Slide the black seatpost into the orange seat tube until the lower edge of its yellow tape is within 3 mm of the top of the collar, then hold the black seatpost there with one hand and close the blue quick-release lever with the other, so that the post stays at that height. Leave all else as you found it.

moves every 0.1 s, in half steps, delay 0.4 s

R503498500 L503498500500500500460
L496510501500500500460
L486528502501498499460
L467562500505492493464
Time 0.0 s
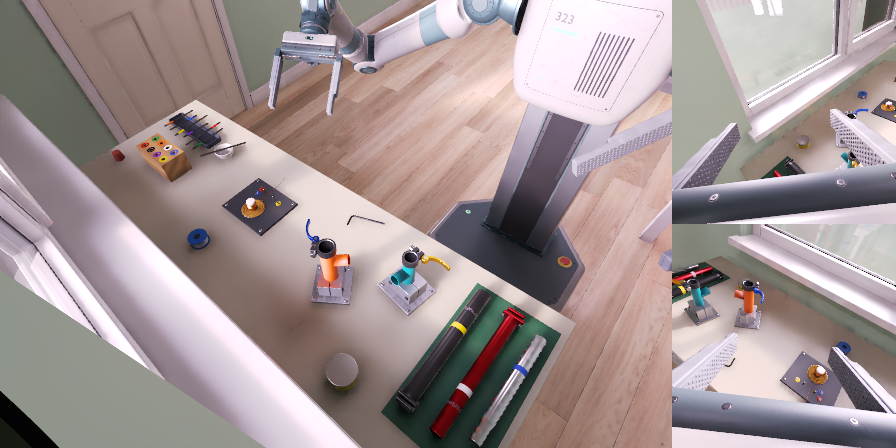C552 R471630438479555419402494521128e517654542 L570583314409537480480504598128e684618300

R501498501 L451596497509484486500
L436626496514478479500
L432640497517472474500
L432644497515470472500
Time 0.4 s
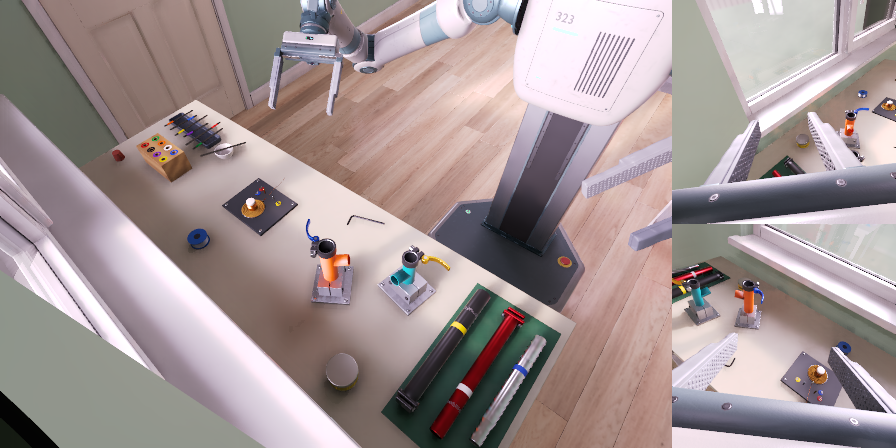C552 R471630438479555419402494521128e517654542 L568586314410538480480503598054e684619301

L434644496517470471500
L436646496517470471500
L439646493518470472500
L442648493517468471500
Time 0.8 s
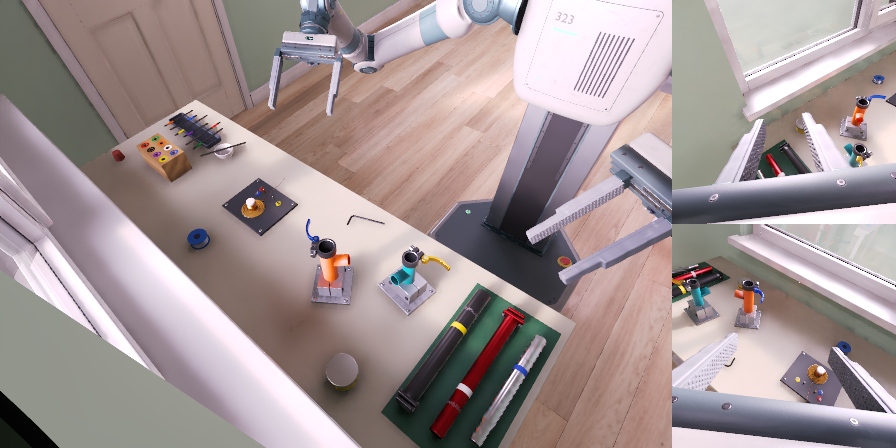C552 R470630438479555419402494521128e517654542 L557607313418551473468499595052e673626302

L447648492518468470500
L451650491520466468500e418526535
L455652490520466468500e425510528
L462646486517468471500e434508528
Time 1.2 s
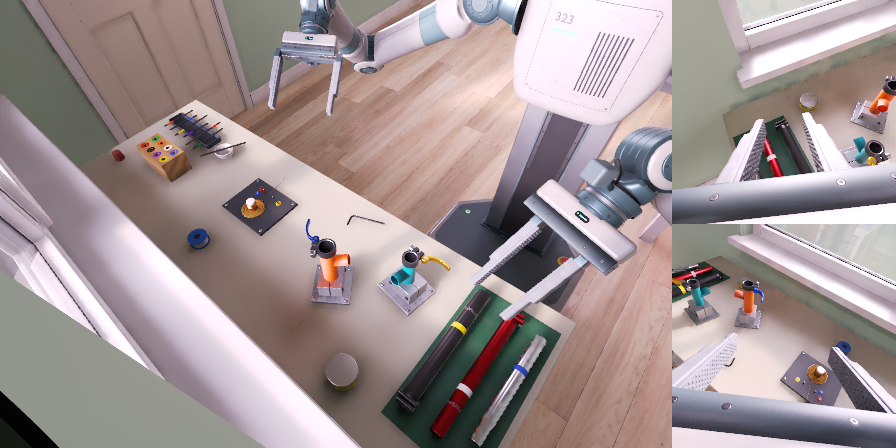C552 R470630438479555419402494521128e517654542 L546632311433566466451496587052e657634307

L471636486517472474500e444500522
L481610485512478481500e461496514
L488578487
L495544491
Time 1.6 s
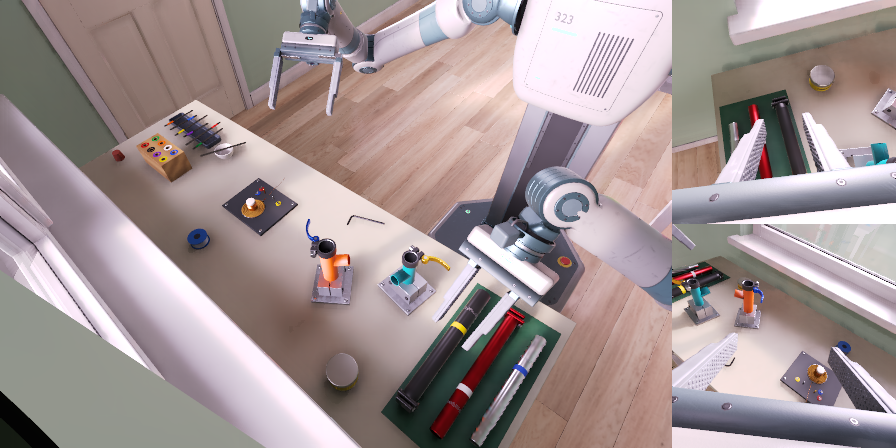C552 R470630438479555419402494521128e517654542 L538655310452580463436497577052e643640313

L499520496
L501506499
hold
hold
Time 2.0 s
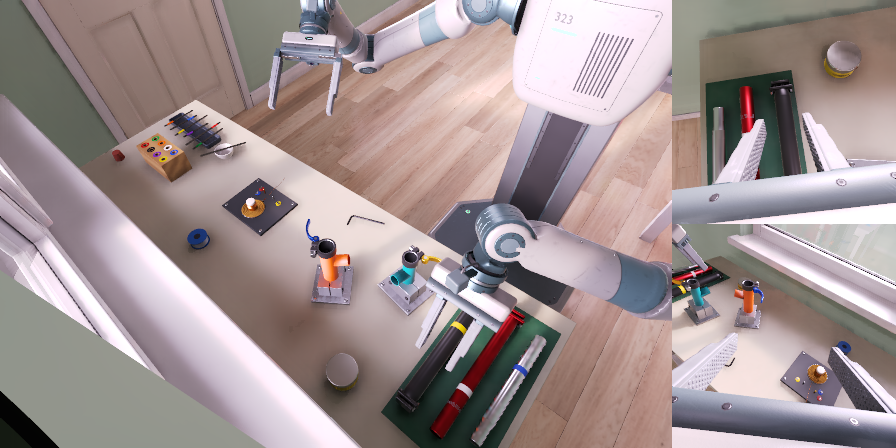C552 R470631438479555419402494521128e517654542 L533676308468588464426500567052e635640316

hold
hold
hold
L504496499
hold
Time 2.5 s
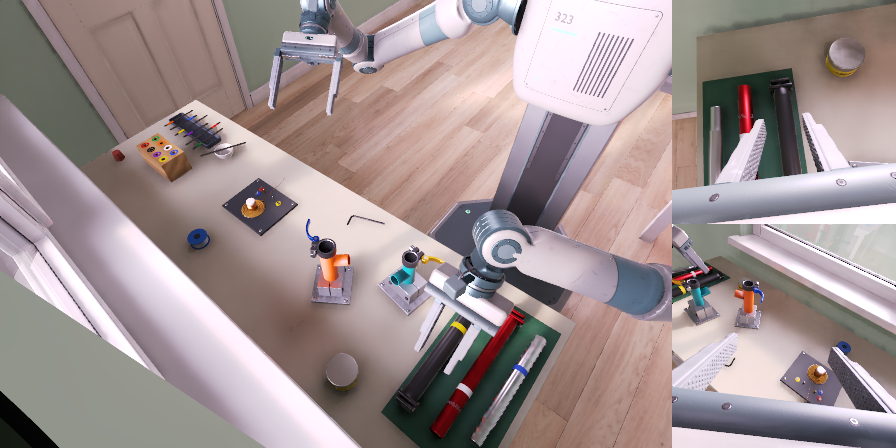C552 R470630438479555419402494521128e517654542 L532678307468588464426500567052e635640316

L506496500
hold
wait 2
L489526488
L478554476
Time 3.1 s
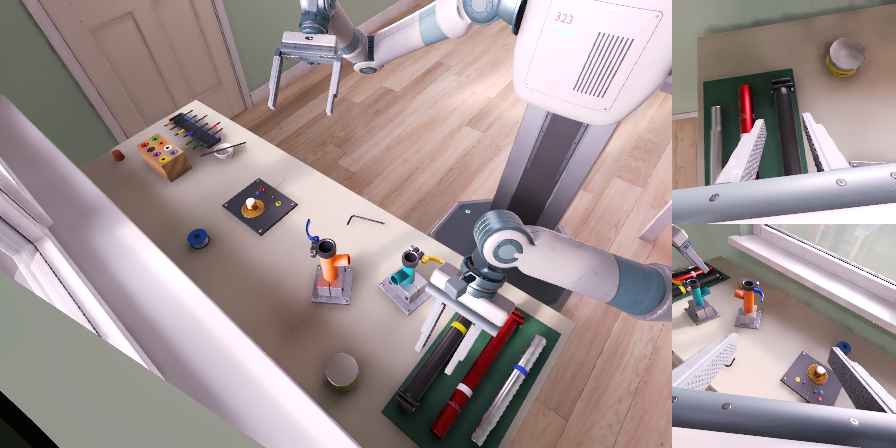C552 R470630438479555419402494521128e517654542 L533678307468588464426500567052e635640316

L470576468
L470578468500500500490
L478564476
L487544482
L493522490
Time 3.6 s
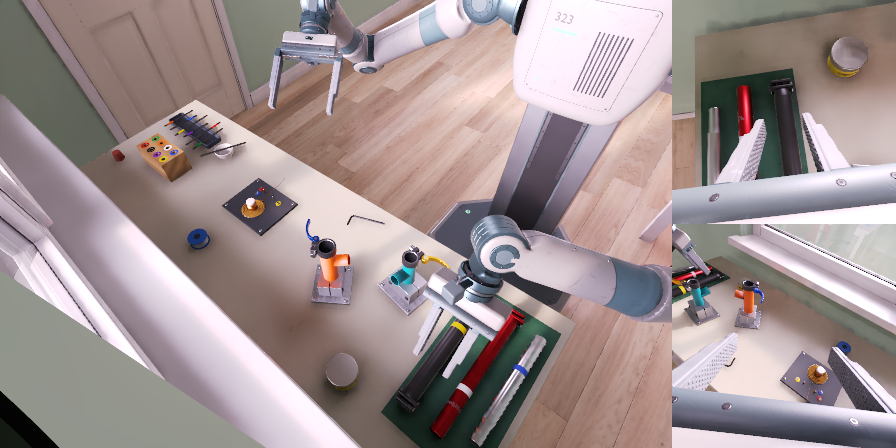C552 R471630438479555419402494521128e517654542 L531682306468588464426500567052e635641317

hold
hold
L501498501500500503460
L503498500501500501460
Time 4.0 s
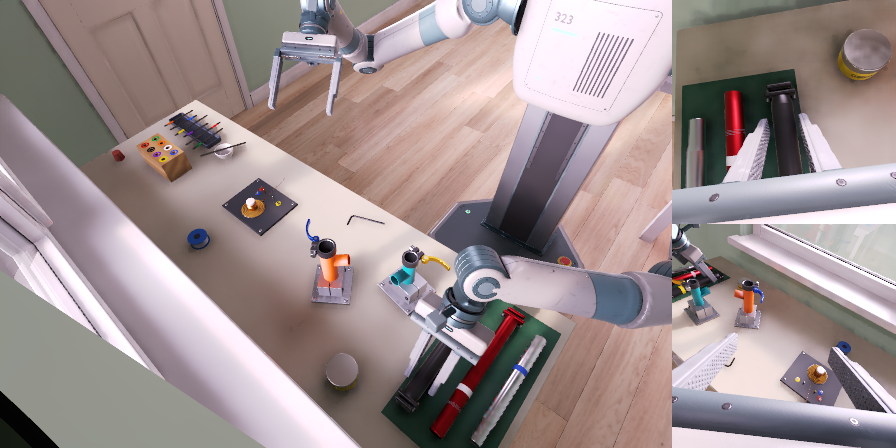C552 R470630438479555419402494521128e517654542 L527693301469588464426500567042e633645319

L503498500500500500469
hold
hold
hold
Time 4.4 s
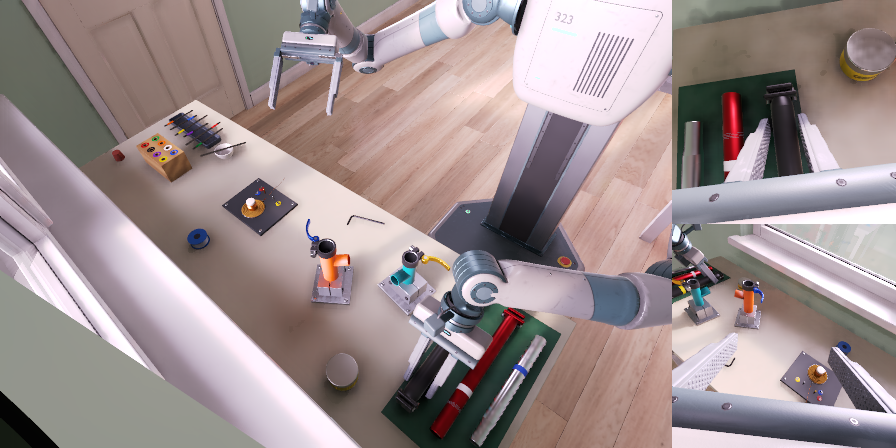C552 R470630438479555419402494521128e517654542 L526695300468588464426500567031e632645320

R503498494500500500460 L503482500
R502498487500500500460 L501460501500502503500
R501498477501500501460 L497422503500508511500
R500498467503498503460 L491390508501516521500
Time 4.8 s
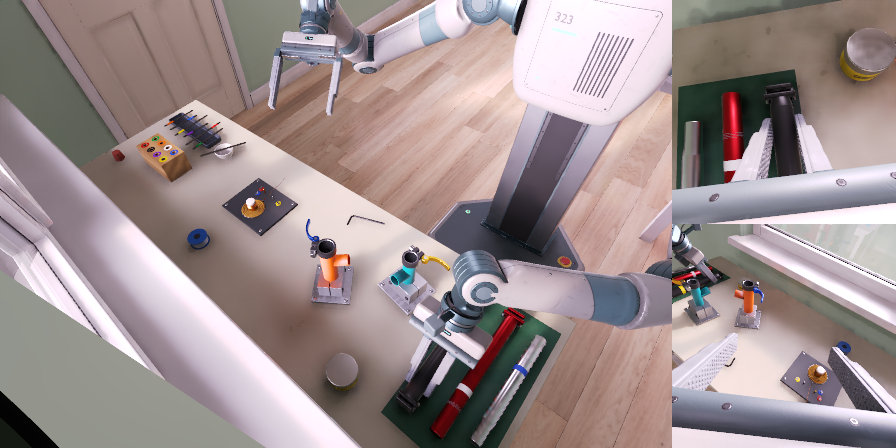C552 R470630438479555419402494521128e517654542 L526695300468588464426500567031e632645320

R499500452506496503460 L485364514501526534500
R500502441510494505460 L479354519502534544500
R499502433513494505461 L476352524501538551500
R497504429514494506500 L472352529501540554500
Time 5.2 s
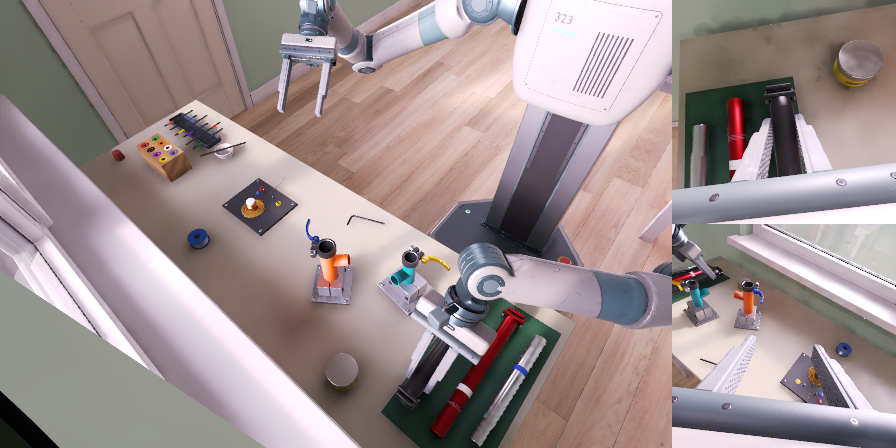C552 R470631435479556420402494521064e516653541 L526687301464586464428498569031e633644318

R496504430514494506500 L470354536501540554500
R496506428514492506500 L469356540501540554500
R496506428514492506500 L466358545499540555500
R496508428515492505500e450482419 L463362548499540555500
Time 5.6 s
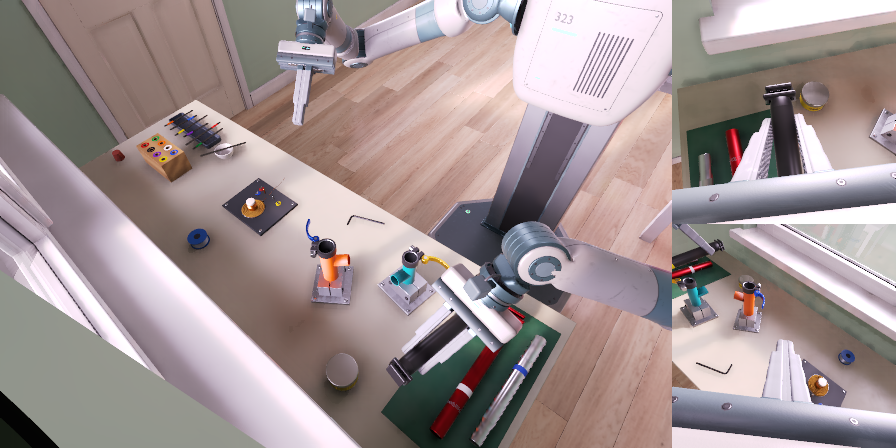C552 R470631425481560422402490517000e508646538 L522663304437573474445481581031e643640313

R496508428515492505500e454494406 L462366554499540555500
R496512428517492506500 L461372558501542554500
R497514429515492508500 L462380562501542554500
R497516429515492508500 L461386563502540555500
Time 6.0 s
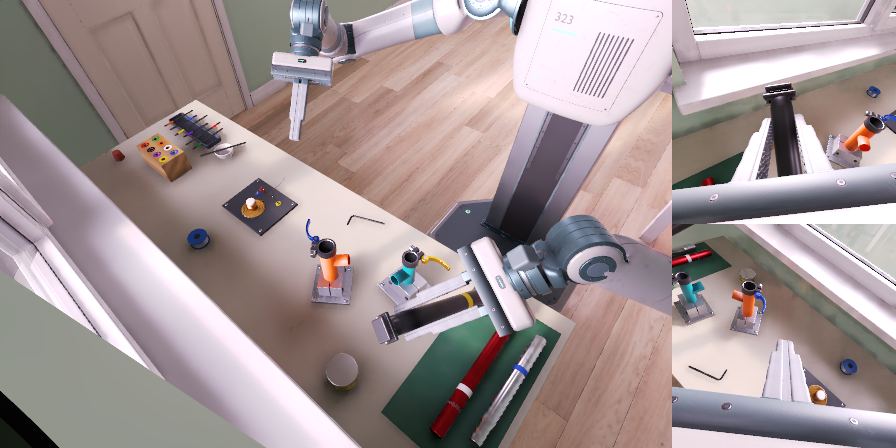C552 R468633413482566427402486512000e499638531 L515640311414549491473469591031e651640310

R497518432517492506500 L459394568502538555500
R497522435517492506500 L459404568501538554500
R494528437518490508500 L457412569501538554500e401560569
R494534440519490509500 L456418573501538554500e376568595
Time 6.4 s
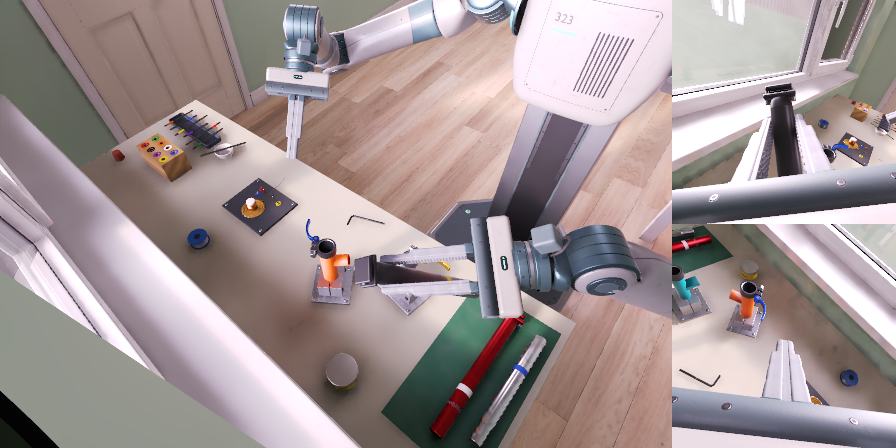C552 R467635402483572432402482506000e491637515 L509621319404524511502466594031e652640310

R495540445519490509500 L456428582500538557500
R495544450518490508500 L455438584500538557500
R497544462517492506500 L457450586500538557500
R497542470514494506500 L457460586501536554500
